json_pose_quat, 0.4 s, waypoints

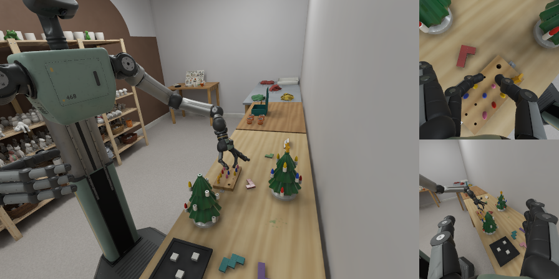R 533 -280 492, 22 97 -11, 97 -23 -3, 126, tips 0 -75 145, 23 74 147, 0 74 147, -23 74 147. L 566 393 103, 44 -34 -83, -60 -80 1, 20, tips 0 20 145, 23 -100 131, 0 -18 147, -23 -102 129. Base. Camera 1010 -387 688, -53 73 -42, 83 55 -9
{"right": {"position": [0.533, -0.280, 0.492], "rotation": [0.423, -0.591, -0.456, -0.514], "gripper": 0.126, "thumb": [0.000, -0.075, 0.145], "index": [0.023, 0.074, 0.147], "middle": [0.000, 0.074, 0.147], "ring": [-0.023, 0.074, 0.147]}, "left": {"position": [0.566, 0.393, 0.103], "rotation": [0.096, 0.909, -0.300, 0.271], "gripper": 0.020, "thumb": [0.000, 0.020, 0.145], "index": [0.023, -0.100, 0.131], "middle": [0.000, -0.018, 0.147], "ring": [-0.023, -0.102, 0.129]}, "base": [0.000, 0.000, 0.000]}

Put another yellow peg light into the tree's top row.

{"left": {"position": [0.566, 0.433, 0.079], "rotation": [0.071, 0.930, -0.231, 0.277], "index": [0.023, -0.104, 0.128]}}
